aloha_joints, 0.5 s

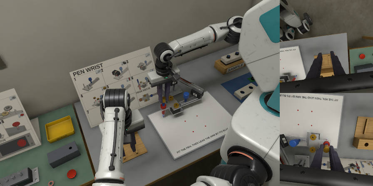R joints 110 5 -103 75 -68 84 -89, 480 17 152, 0 0 -100, 41 91 0, 20. L joints 127 69 -104 115 110 -103 27, 371 328 218, 0 0 -100, 33 94 0, 28. Torso joints 306. Base. Camera 32 523 888, 54 -44 -71, -69 -72 -8
[2.209, 1.205, -1.816, 1.999, 1.920, -1.800, 0.470, 0.22, 1.921, 0.091, -1.806, 1.315, -1.187, 1.474, -1.559, 0.16, 0.306, 0.000, 0.000, 0.000]

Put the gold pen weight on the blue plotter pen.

[2.208, 1.205, -1.816, 1.999, 1.920, -1.800, 0.470, 0.22, 1.919, 0.091, -1.805, 1.316, -1.189, 1.473, -1.567, 0.27, 0.306, 0.000, 0.000, 0.000]
